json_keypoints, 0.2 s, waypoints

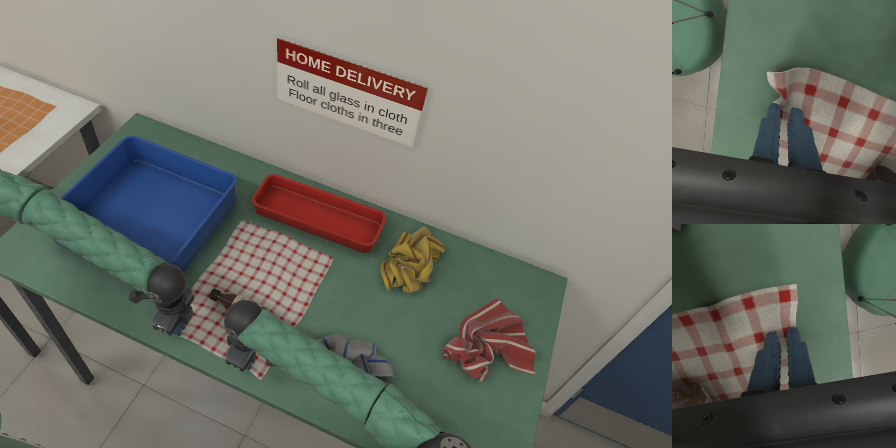R 576 -100 864, 0 0 -100, -100 -3 0, 9. L 564 102 864, 0 0 -100, 99 14 0, 9. Camera 115 -472 2140, 58 24 -78, 47 -88 8
{"right": {"points": [575.8, -99.7, 983.5, 589.8, -99.0, 863.5, 561.2, -100.0, 863.6]}, "left": {"points": [563.7, 102.2, 983.6, 578.1, 104.1, 863.6, 548.9, 100.1, 863.6]}}

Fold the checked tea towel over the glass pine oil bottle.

{"right": {"points": [579.6, -99.5, 982.2, 589.2, -99.1, 862.2, 569.2, -99.7, 862.3]}, "left": {"points": [566.8, 103.0, 982.4, 580.0, 104.2, 862.4, 553.8, 100.5, 862.4]}}
